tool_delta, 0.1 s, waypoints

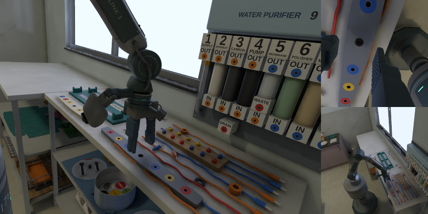R -39 304 477, -1 100 -1, -70 -1 -72, 57. Base. Camera 1197, 5 33 94, 99 -15 0

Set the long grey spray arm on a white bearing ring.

R504496510500500501500 B501501500
